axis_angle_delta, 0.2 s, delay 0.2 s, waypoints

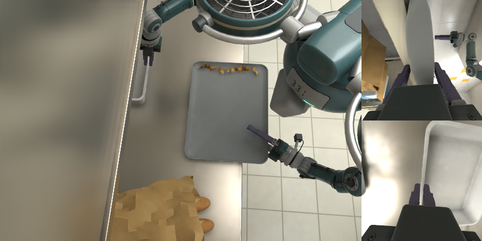R 314 -493 1004, 12 -11 -99, 70 -70 17, 7. L 193 -82 896, 23 -97 0, 0 0 100, 50. Camera 620 149 2055, -21 -34 -92, -76 64 -6

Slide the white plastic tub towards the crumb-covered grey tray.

right position: 1.8 -4.5 -2.7; rotation: -0.99 -0.09 0.10 0.4; gripper: 0.9
left position: 0.0 0.0 0.0; rotation: -0.23 0.18 -0.96 0.1
